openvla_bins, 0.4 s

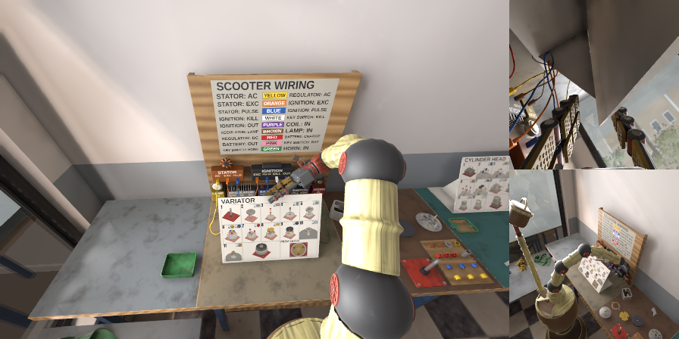R 72 112 807, -82 57 4, 7 17 -98, 44. Base. Camera 866, 0 -76 -65

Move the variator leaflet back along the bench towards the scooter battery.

127 96 119 128 128 128 85 128 128 128
